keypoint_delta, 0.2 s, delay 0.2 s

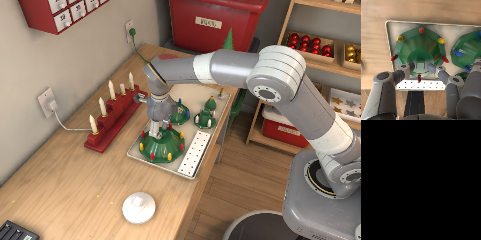R -50 799 720, 1 100 2, 39 -3 92, 30, tips 0 -27 176, 30 125 157, 0 26 178, -30 122 159. Camera 896, 2 72 70, 100 -3 0

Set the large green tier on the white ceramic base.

R500512500497501495501501504t500500500i500500500m500500500r500503497
